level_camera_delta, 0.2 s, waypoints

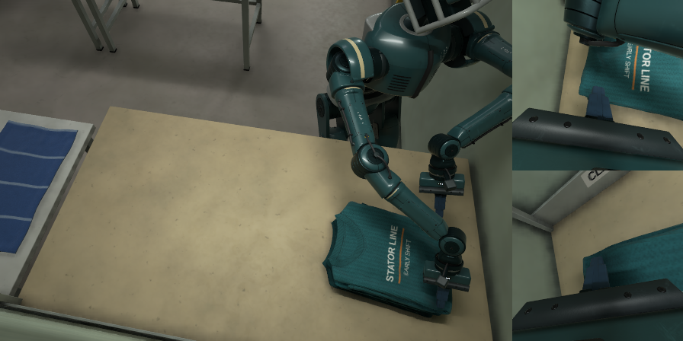R 539 1050 134, 5 76 -64, -92 29 28, 0. L 546 947 372, 15 77 -62, -88 39 27, 0. Base. Camera 1934, 0 88 48, 100 -1 0

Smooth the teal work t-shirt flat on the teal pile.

R495502501501500500500 L500500500 B500500500
